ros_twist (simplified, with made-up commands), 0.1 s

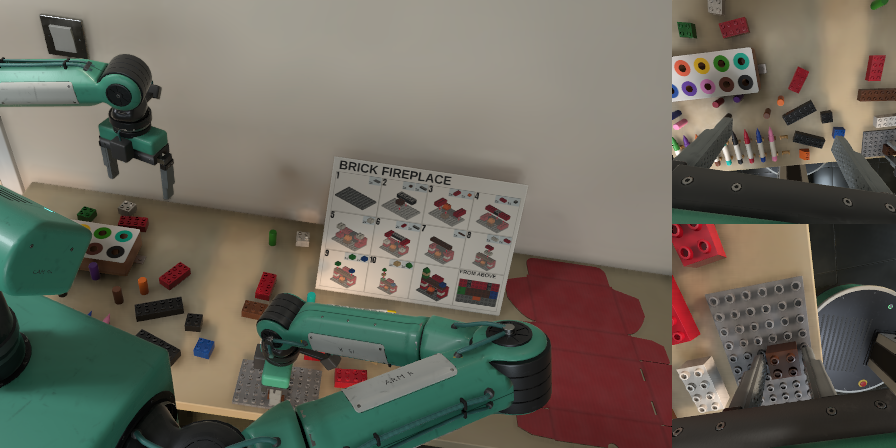R 388 -195 25, 0 1 -100, -96 -28 0, 39. L 522 168 285, 0 0 -100, 0 -100 0, 110. Base. Camera -157 -418 1012, 70 20 -68, 37 -92 11

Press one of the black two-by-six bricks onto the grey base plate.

right_twist: {linear: {x: 0.000, y: -0.002, z: 0.012}, angular: {x: 0.00, y: 0.00, z: 0.00}}
right_gripper: {position: 0.045}
left_twist: {linear: {x: 0.000, y: 0.000, z: 0.000}, angular: {x: 0.00, y: 0.00, z: 0.00}}
left_gripper: {position: 0.110}
cmd_vel: {linear: {x: 0.000, y: 0.000}, angular: {z: 0.00}}
